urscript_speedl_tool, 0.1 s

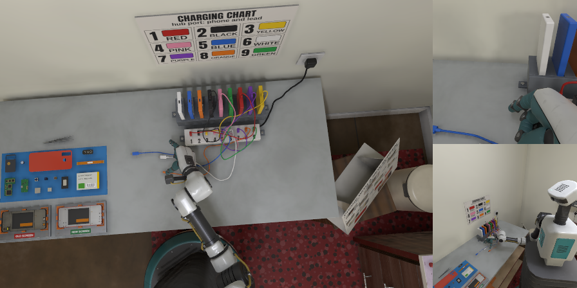R -187 1223 160, -61 79 8, 9 -4 100, 71, tips 15 -12 123, 15 106 124, 6 43 74, -10 40 66, -21 39 59. Base. Camera 2091, -1 99 17, 100 1 0

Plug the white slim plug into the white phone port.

speedl(in_tool([-0.011, 0.006, 0.044, 0.05, -0.17, -0.08]), a=5)
rq_move(117)
set_thumb([0.000, 0.000, 0.000])
set_index([0.000, 0.000, 0.000])
set_middle([0.000, 0.000, 0.000])
set_ring([0.000, 0.000, 0.000])
set_little([0.000, 0.000, 0.000])
set_base([0.000, 0.000, 0.00])
